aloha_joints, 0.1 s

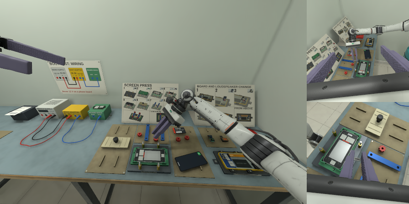R joints 65 27 -50 68 -85 89 -65, 551 -75 95, -10 63 -77, 99 16 0, 19. L joints 93 58 -46 79 -42 91 -37, 463 217 471, 12 -92 -38, -99 -14 3, 128. Torso joints 363. Base. Camera 161 -12 506, 87 -12 -48, -13 -99 0
[1.623, 1.013, -0.799, 1.371, -0.740, 1.584, -0.650, 1.00, 1.138, 0.464, -0.881, 1.191, -1.488, 1.559, -1.131, 0.15, 0.363, 0.000, 0.000, 0.000]

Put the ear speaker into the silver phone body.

[1.624, 1.012, -0.799, 1.371, -0.740, 1.584, -0.650, 1.00, 1.078, 0.487, -0.894, 1.369, -1.542, 1.454, -0.930, 0.13, 0.363, 0.000, 0.000, 0.000]
